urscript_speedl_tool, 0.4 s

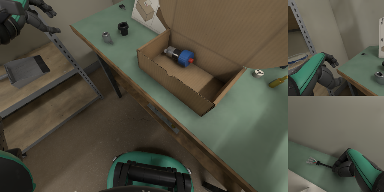R 369 299 518, -39 86 33, 70 4 71, 0, tips 15 41 125, 17 51 126, 6 44 67, -10 41 60, -22 41 54. L -325 204 412, 20 76 61, 28 56 -78, 40, tips 15 -20 124, 23 -74 125, 6 -74 125, -10 -40 66, -21 -39 60. Base. Head 9 43. Camera 1118, -4 88 48, 100 5 0

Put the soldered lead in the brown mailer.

speedl(in_tool([0.002, -0.047, -0.092, 0.05, 0.41, -0.03]), a=5) # right
rq_move(255) # right
set_thumb([-0.002, -0.003, 0.001]) # right
set_index([-0.001, 0.007, 0.002]) # right
set_middle([0.000, 0.000, 0.008]) # right
set_ring([0.000, -0.001, 0.007]) # right
set_little([-0.001, -0.003, 0.005]) # right
speedl(in_tool([0.000, 0.000, 0.000, 0.00, 0.00, 0.00]), a=5) # left
rq_move(150) # left
set_thumb([0.000, 0.000, 0.000]) # left
set_index([0.000, 0.000, 0.000]) # left
set_middle([0.000, 0.000, 0.000]) # left
set_ring([0.000, 0.000, 0.000]) # left
set_little([0.000, 0.000, 0.000]) # left
set_base([0.000, 0.000, 0.000])
set_head([0.00, 0.00])
